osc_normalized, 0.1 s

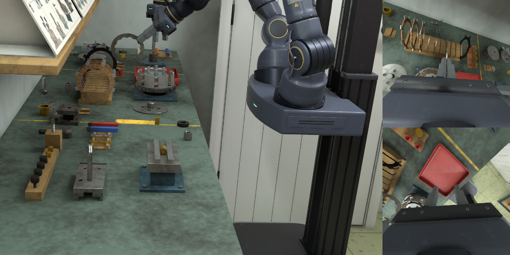R 486 -223 158, 0 0 -100, -72 -69 0, 40. L 560 -31 186, 73 -17 -66, 0 -97 25, 1. Base. Camera 606 1759 507, -12 -94 -33, -99 11 7

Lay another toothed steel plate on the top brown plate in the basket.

[0.000, 0.000, 0.000, 0.000, 0.000, 0.000, 0.27, -0.047, 0.016, -0.031, -0.173, -0.020, 0.022, 1.00, 0.000, 0.000, 0.000]
